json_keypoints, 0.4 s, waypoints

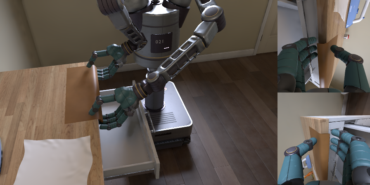R 257 -469 900, -2 -86 -50, 1 50 -86, 57, tips 0 -44 232, 37 42 234, 0 42 234, -37 42 234. L 700 -474 900, 1 -87 -50, 0 -50 87, 57, tips 0 44 231, 37 -41 234, 0 -42 234, -37 -41 234. Camera 1678 -432 1831, -76 13 -63, 19 98 -2
{"right": {"points": [258.7, -365.9, 960.6, 256.3, -489.0, 933.5, 256.9, -449.9, 866.6], "thumb": [0.0, -43.8, 231.6], "index": [36.8, 41.9, 234.3], "middle": [0.0, 42.0, 234.1], "ring": [-36.8, 41.8, 234.4]}, "left": {"points": [698.0, -369.3, 959.6, 699.8, -492.7, 933.7, 699.7, -454.4, 866.6], "thumb": [0.0, 43.7, 231.4], "index": [36.8, -41.3, 234.2], "middle": [0.0, -42.0, 234.2], "ring": [-36.8, -41.3, 234.3]}}

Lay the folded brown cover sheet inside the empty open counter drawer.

{"right": {"points": [260.9, -363.7, 972.1, 256.4, -484.6, 941.7, 256.8, -450.7, 882.8], "thumb": [0.0, -38.2, 231.7], "index": [36.9, 37.4, 234.3], "middle": [0.0, 37.1, 234.6], "ring": [-36.9, 37.3, 234.3]}, "left": {"points": [696.4, -367.6, 971.8, 699.9, -488.8, 942.3, 700.0, -454.8, 882.6], "thumb": [0.0, 39.4, 231.5], "index": [36.9, -35.8, 234.4], "middle": [0.0, -37.9, 234.4], "ring": [-36.9, -35.9, 234.4]}}
